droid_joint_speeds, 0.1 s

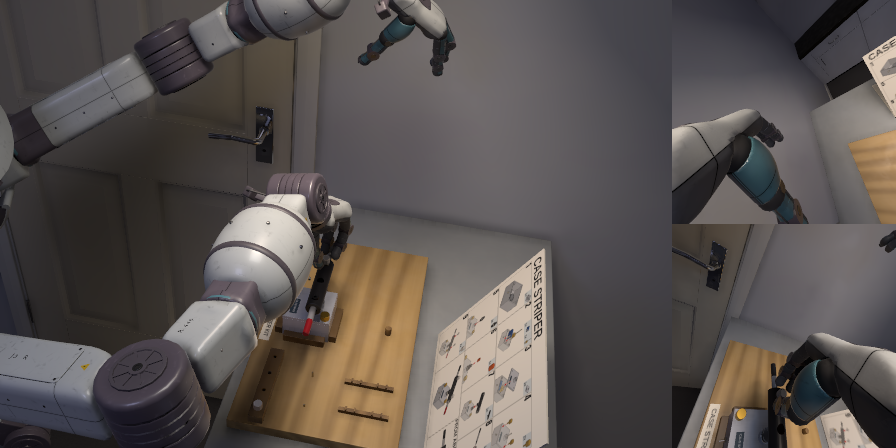R joints 145 36 -100 101 91 -52 23, 783 23 167, 4 3 -100, 70 72 4, 17, tips 22 39 153, 33 77 155, 9 77 154. L joints 149 12 -67 37 53 -105 9, 940 194 477, -16 34 -93, -99 -4 15, 119, tips 21 14 152, 30 -130 154, 6 -130 154. Torso joints 293. Base. Camera 548 -1090 1157, 17 76 -63, 98 -17 6

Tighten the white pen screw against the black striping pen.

[-0.63, -0.05, 0.75, -0.46, 0.78, -0.48, -1.97, 0.86, 0.000, 0.000, 0.000, 0.000, 0.000, 0.000, 0.000, 0.000, 0.000, -0.01, -0.01, 0.00, -0.02, 0.00, 0.01, 0.00, 0.00, 0.000, 0.000, 0.000, 0.000, 0.000, 0.000, 0.000, 0.000, 0.000, 0.006, 0.000, 0.000, 0.00]
